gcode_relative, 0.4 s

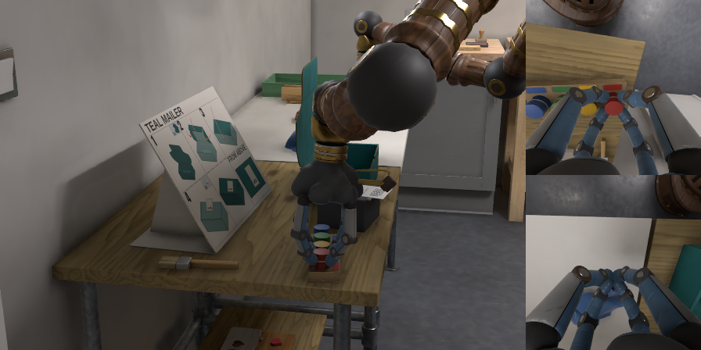R 699 -404 96, 0 0 -100, 33 94 0, 6, tips 0 -14 178, 12 -1 178, 1 12 178, -11 -2 178. L 351 372 47, 2 10 -99, -97 23 0, 27, tips 0 24 178, 23 0 178, 0 -23 178, -24 0 178. Base. Camera -351 1472 600, 58 -76 -29, -80 -60 -2

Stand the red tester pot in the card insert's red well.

T1 G91 G1 X0.4 Y-0.1 Z-0.4 A0.0 B0.0 C0.0 S0.0
T2 G91 G1 X0.0 Y0.1 Z-3.7 A0.0 B0.0 C0.0 S29.2
T2 M100 (thumb) 0.0 11.4 5.0
T2 M100 (index) 15.6 -0.3 7.4
T2 M100 (middle) -0.1 -14.5 7.3
T2 M100 (ring) -14.4 0.5 6.4
